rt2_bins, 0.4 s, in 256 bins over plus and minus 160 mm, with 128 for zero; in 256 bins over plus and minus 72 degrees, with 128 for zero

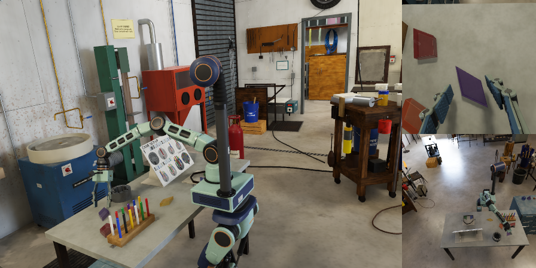R 614 283 72, -13 35 -93, 94 33 0, 70. Base. Camera -668 1241 850, 51 -81 -28, -86 -51 -8

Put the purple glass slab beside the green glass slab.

0 128 128 117 128 128 127 143 128 128 128
